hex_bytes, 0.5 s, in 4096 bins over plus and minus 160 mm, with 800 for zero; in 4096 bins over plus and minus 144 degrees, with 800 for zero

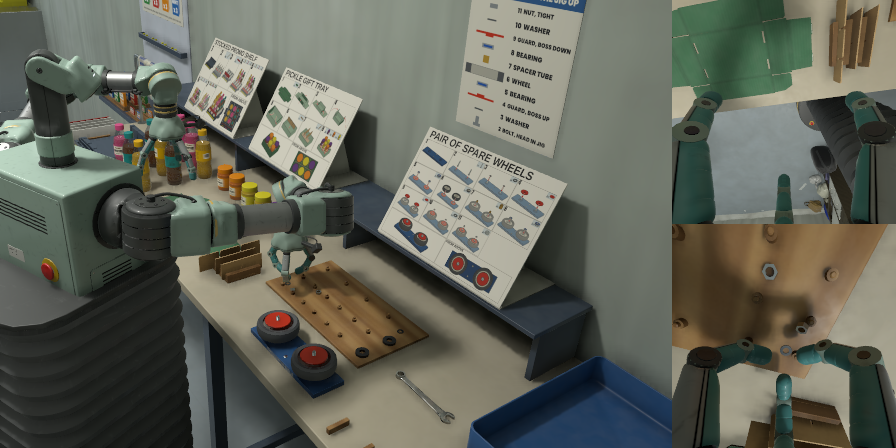R -87 896 1431, 0 100 0, -92 0 -40, 31, tips 0 -23 133, 21 12 132, -20 12 133. L -422 674 1599, 0 100 0, 84 0 -54, 142, tips 0 82 147, 71 -41 147, -71 -41 147. Base. Camera 923, 2 46 89, 100 -4 0

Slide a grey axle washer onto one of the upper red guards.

808803910800800800C92800800800800800800800800800800800800800800800000800800800800800800800800800800800800
